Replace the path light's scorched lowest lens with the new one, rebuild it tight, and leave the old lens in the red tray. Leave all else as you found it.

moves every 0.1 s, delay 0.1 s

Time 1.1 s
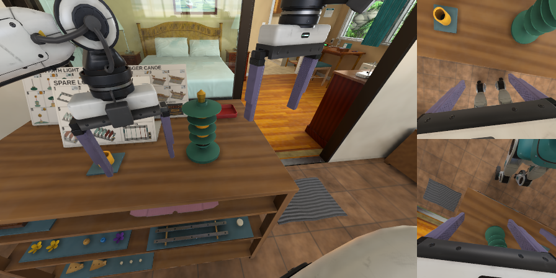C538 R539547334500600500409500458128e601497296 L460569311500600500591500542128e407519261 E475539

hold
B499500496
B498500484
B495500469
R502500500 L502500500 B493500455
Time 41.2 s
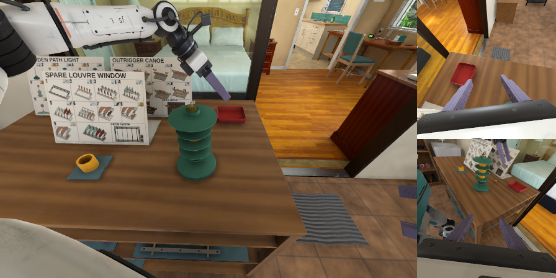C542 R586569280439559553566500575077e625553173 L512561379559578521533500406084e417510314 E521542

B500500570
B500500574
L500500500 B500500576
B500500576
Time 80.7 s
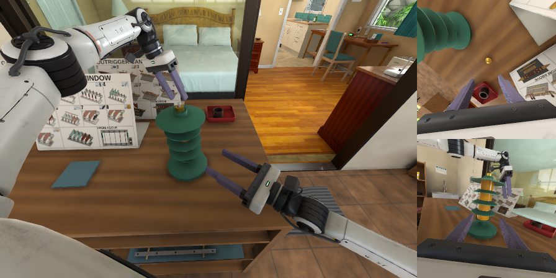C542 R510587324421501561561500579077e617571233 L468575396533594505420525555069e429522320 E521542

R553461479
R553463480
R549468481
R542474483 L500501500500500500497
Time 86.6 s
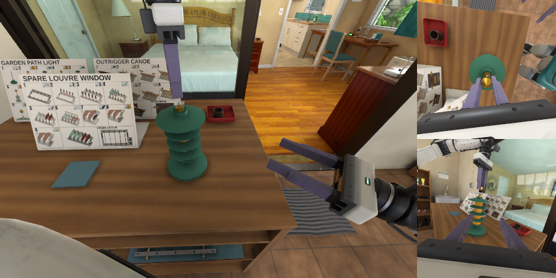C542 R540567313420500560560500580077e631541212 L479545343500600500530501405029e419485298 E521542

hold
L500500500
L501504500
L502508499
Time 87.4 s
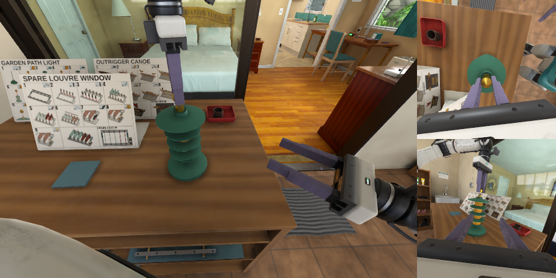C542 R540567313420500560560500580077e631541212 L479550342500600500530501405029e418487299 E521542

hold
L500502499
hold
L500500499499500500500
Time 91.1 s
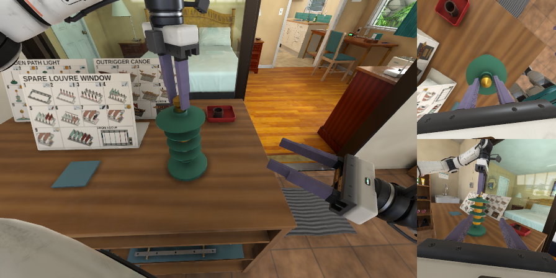C542 R540567313420500560560500580077e631541212 L480552342500600500572500431042e415508312 E521542

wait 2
L500500500500476500500
L500500500500451500500e500493496
L500500500500442500500
L500500500500441500500
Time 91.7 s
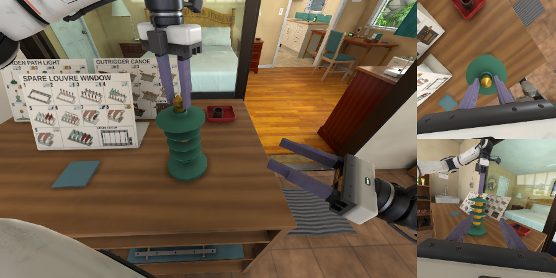C542 R540567313420500560560500580077e631541212 L479552342500600500596501471042e415506311 E521542

L500500500500441499500e498491495
L500500500500441499500
L500499500500441500500
L500500500500441500500e501491495
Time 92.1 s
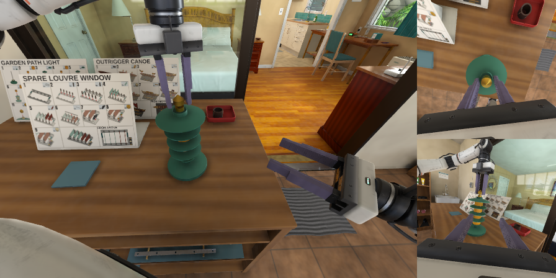C542 R540567313420500560560500580077e631541212 L480552342500600500583500556042e415503309 E521542

L500500500500441500500
L500500500500441500500
L500500500500441500500e500491494
L500500500500441499500
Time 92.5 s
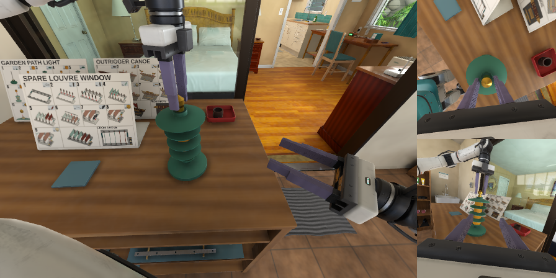C542 R540567313420500560560500580077e631541212 L480552342499600500509500600042e415498307 E521542

L500500500500441499500
L500500500500441500500e501489493
L500500500500441500500
L500499500500441500500
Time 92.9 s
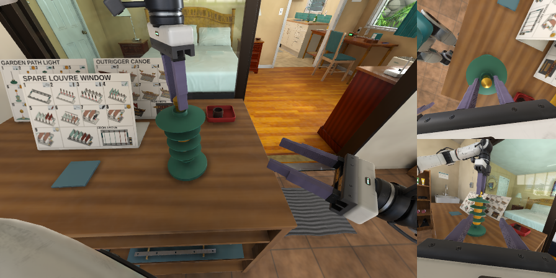C542 R540567313420500560560500580077e631541212 L479552342500600500428500570042e416494304 E521542

L500500500500441500500e504488492
L500500500500441500500
L500500499500442500500e502495497
L500500500500442500500
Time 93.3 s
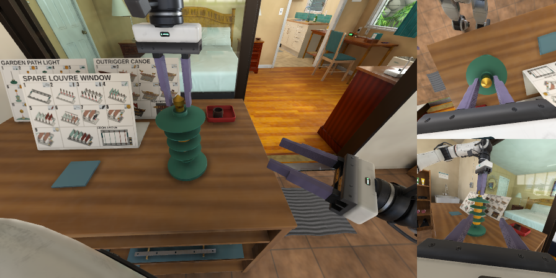C542 R540567313420500560560500580077e631541212 L479552342500600500401500488042e416490301 E521542

L500500501500441500500e501500500
L500499500500449500476
L500500500500490500500
L500500500500534501500
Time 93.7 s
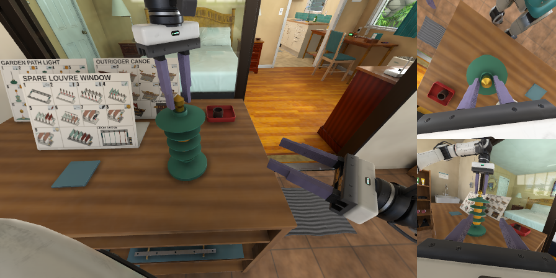C542 R540567313420500560560500580077e631541212 L480552342500600500435500424042e417490301 E521542

L499501500500555501500
L500501500500559500500
L500500500500559500500
L500500500500559500500e498508506
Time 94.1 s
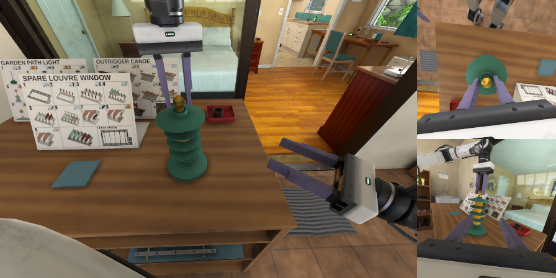C542 R540567313420500560560500580077e631541212 L480552342500600500400500494040e415496305 E521542

L500500500500559500500
L500500500500559500500
L501500500499559500500
L501500500500559500500e500508504
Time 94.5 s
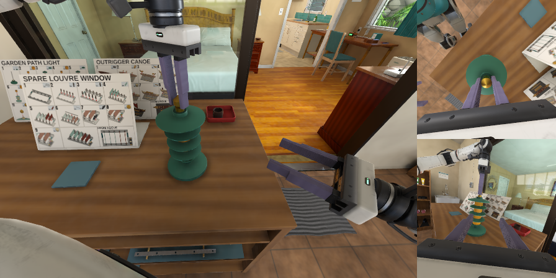C542 R540567313420500560560500580077e631541212 L479552342500600500432500573029e415500307 E521542

L501500500500559500500
L501500500500559500500
L501500499500559500500e499507504
L501500499500559500500
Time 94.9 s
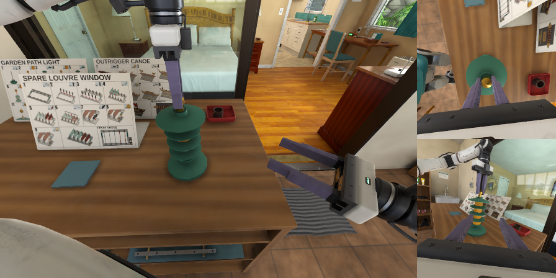C542 R540567313420500560560500580077e631541212 L479552342500600500514500599029e415503309 E521542

L501500499499559500500
L501500499499559500500e501507504
L501500499500559500500
L501500499500559500500
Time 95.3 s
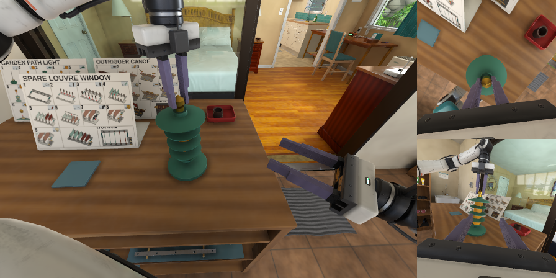C542 R540567313420500560560500580077e631541212 L479552342500600500585500552029e415507311 E521542

L501500499500559500500e501499500
L500500499500559500500
L500500499500560501500e501502501
L500500499500556501513
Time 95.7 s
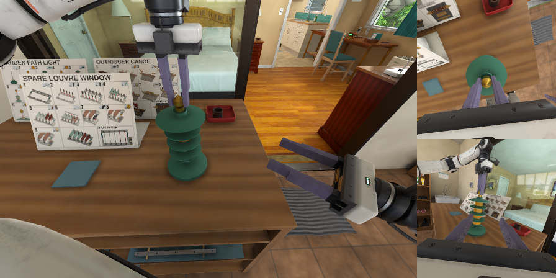C542 R540567313420500560560500580077e631541212 L479552342500600500594500466029e415508311 E521542

L500500499500534501500
L500500499500512500500
hold
hold
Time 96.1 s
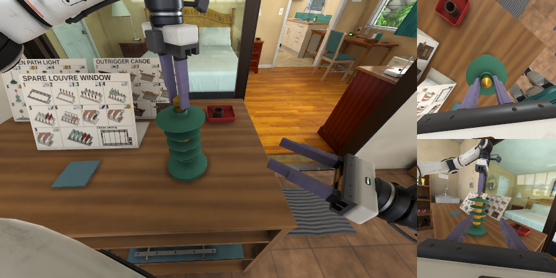C542 R540567313420500560560500580077e631541212 L480552342501600500572500431042e415509312 E521542

L500500500
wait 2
L500500500500475500500
L500500500500451500500e499492496
L500500500500442500500
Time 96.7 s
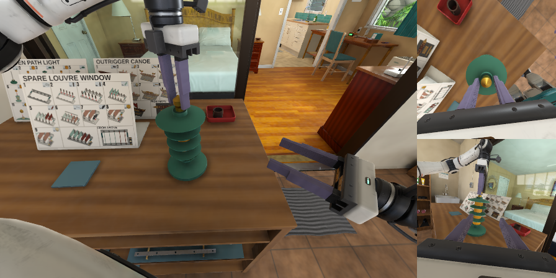C542 R540567313420500560560500580077e631541212 L480552342500600500587500451042e415507311 E521542

L500500500500441500500
L500500500499441500500e500492496
L500500500499441500500
L500500500500441500500
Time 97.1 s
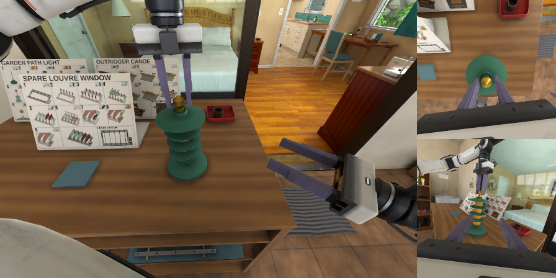C542 R540567313420500560560500580077e631541212 L480552342500600500593500536042e415504310 E521542

L500500500501441500500e499491495
L500500500500441500500
L500499500500441499500
L500500500500441500500e500491494
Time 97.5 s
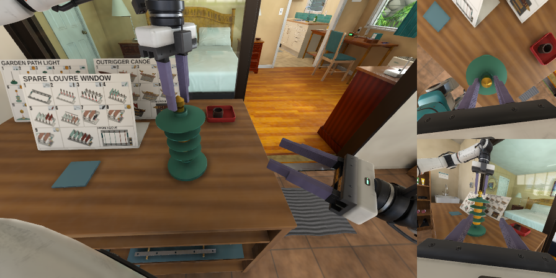C542 R540567313420500560560500580077e631541212 L480552342500600500531500595042e415501308 E521542

L500500500500441500500
L500500500500441500500
L499500500500441500500e501490493
L500500500500441500500
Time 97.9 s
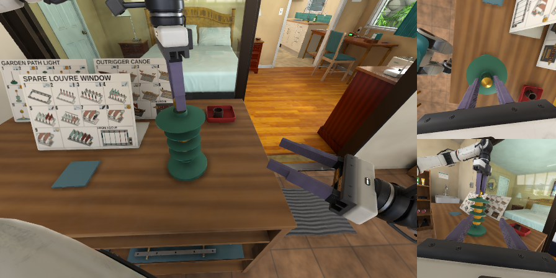C542 R540567313420500560560500580077e631541212 L479552342500600499445500584042e415497305 E521542

L500499500500441500500
L500500500501441500500e502488492
L500500500501441500500
L500500500500442500500
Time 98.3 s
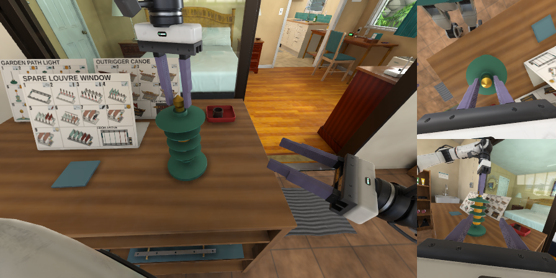C542 R540567313420500560560500580077e631541212 L479552342500600500401500510042e416492302 E521542

L500500500500442500500e502496497
L500500500500441500500
L500500500500449500476e500501501
L500500500500490500500
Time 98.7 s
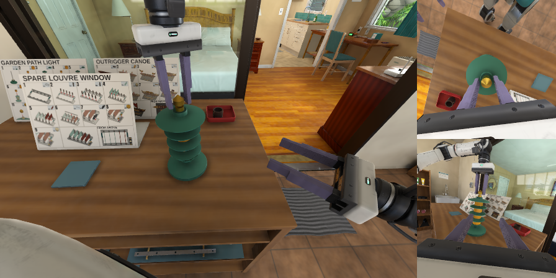C542 R540567313420500560560500580077e631541212 L479552342500600500428500431042e417490301 E521542

L500500500500534500500
L500501500500555500500
L500500500500560500500
L500500500500560500500e499509507
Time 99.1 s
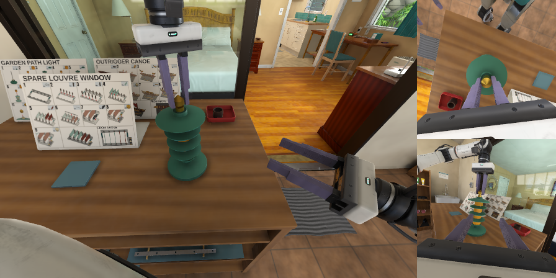C542 R540567313420500560560500580077e631541212 L480552342500600500404500471029e415495305 E521542

L500500500500559500500
L500500500500559500500
L500500500500559500500
L500500500500559500500e501507505
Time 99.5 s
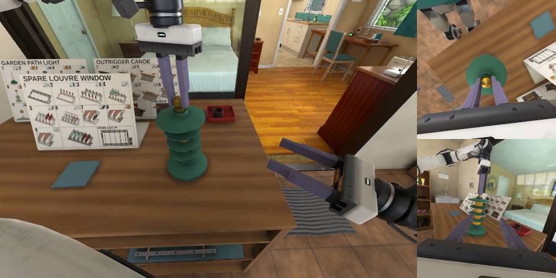C542 R540567313420500560560500580077e631541212 L479552342500600500418500557029e414500307 E521542

L501500500500559500500
L501500500500559500500
L501500500500559500500
L501500500500559500500e500506503
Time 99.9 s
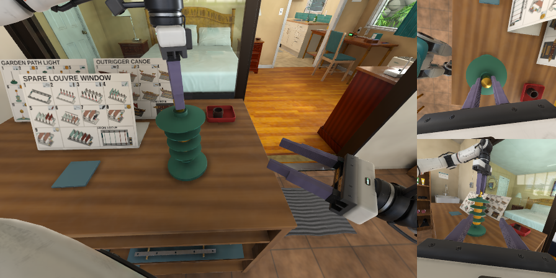C542 R540567313420500560560500580077e631541212 L479552342500600500492500600029e415504309 E521542

L501500499500559500500
L501500499500559500500
L501500499500559500500
L501500499500559500500e500506503
